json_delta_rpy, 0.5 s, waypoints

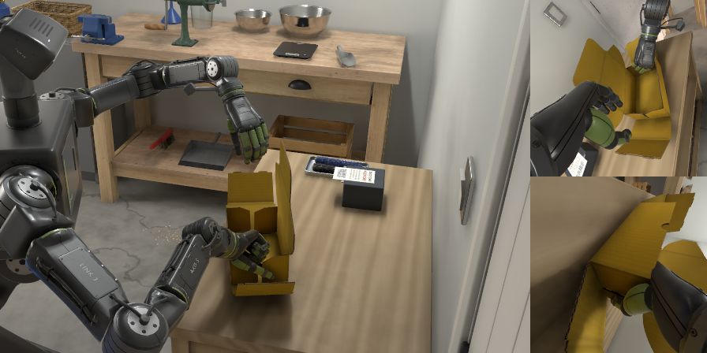R 514 -106 32, 75 -20 -63, 13 98 -16, 0, tips 13 38 124, 17 50 125, 6 46 63, -10 43 56, -22 42 51. L 491 154 205, 10 -5 -99, -34 94 -8, 44, tips 15 -17 124, 21 -76 125, 4 -77 125, -13 -77 122, -27 -79 109. Base. Camera 307 -1212 871, 15 87 -47, 99 -16 3

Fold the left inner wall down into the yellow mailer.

{"right": {"position": {"x": -1.1, "y": -0.6, "z": -8.8}, "rotation": {"roll": -0.7, "pitch": 0.7, "yaw": -0.6}, "thumb": {"thumb_x": 4.8, "thumb_y": 24.3, "thumb_z": -10.8}, "index": {"index_x": 5.0, "index_y": -23.9, "index_z": -12.0}, "middle": {"middle_x": 0.1, "middle_y": -1.2, "middle_z": -0.4}, "ring": {"ring_x": -0.1, "ring_y": 0.2, "ring_z": -0.4}, "little": {"little_x": 0.6, "little_y": -0.9, "little_z": 0.7}}, "left": {"position": {"x": 6.8, "y": 97.0, "z": -32.8}, "rotation": {"roll": -14.9, "pitch": -6.1, "yaw": -17.8}, "thumb": {"thumb_x": 0.4, "thumb_y": -0.1, "thumb_z": -0.3}, "index": {"index_x": 0.0, "index_y": -0.2, "index_z": 0.0}, "middle": {"middle_x": 0.0, "middle_y": 0.7, "middle_z": -0.1}, "ring": {"ring_x": 0.0, "ring_y": 0.5, "ring_z": 0.0}, "little": {"little_x": 0.3, "little_y": -0.1, "little_z": -0.1}}, "base": {"forward": -0.1, "left": 0.0, "turn_left": 0.0}}
